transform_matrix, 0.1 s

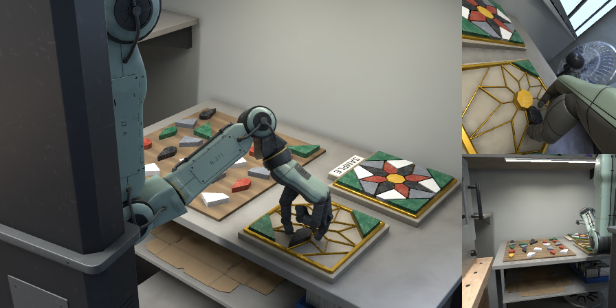R 348 -256 40, -17 -3 -99, 14 -99 0, 29, tips 19 23 149, 19 89 150, 8 52 89, -14 48 79. Base. Camera -711 -634 821, 78 41 -47, 47 -88 1
matrix: 0.975 0.142 -0.170 0.348 0.140 -0.990 -0.026 -0.256 -0.172 0.001 -0.985 0.040; gripper: 0.029; thumb: 0.019 0.023 0.149; index: 0.019 0.089 0.150; middle: 0.008 0.052 0.089; ring: -0.014 0.048 0.079
base: 0.000 0.000 0.000

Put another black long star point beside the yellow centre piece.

matrix: 0.975 0.142 -0.170 0.348 0.140 -0.990 -0.026 -0.256 -0.172 0.001 -0.985 0.045; middle: 0.008 0.053 0.090
